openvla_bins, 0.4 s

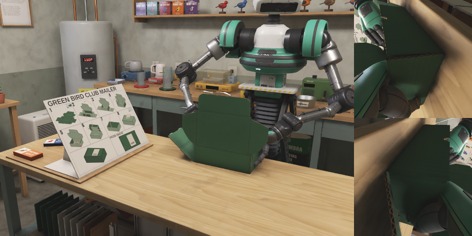R 96 138 1294, -37 76 -53, 89 12 -44, 0, tips 15 43 123, 20 55 126, 4 55 125, -13 54 122, -30 53 110. L 291 170 1196, -36 83 -42, 88 14 -46, 6, tips 15 -37 123, 21 -58 124, 5 -57 125, -12 -59 121, -27 -59 109. Base. Camera 522, 0 -96 -28

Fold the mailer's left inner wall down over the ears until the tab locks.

129 121 128 128 128 128 6 129 115 132 128 139 131 127 133 130 128 132 129 127 131 128 128 128 128 128 128 128 0 128 128 128 128 128 128 128 128 128 128 128 128 128 128 128 128 128 128
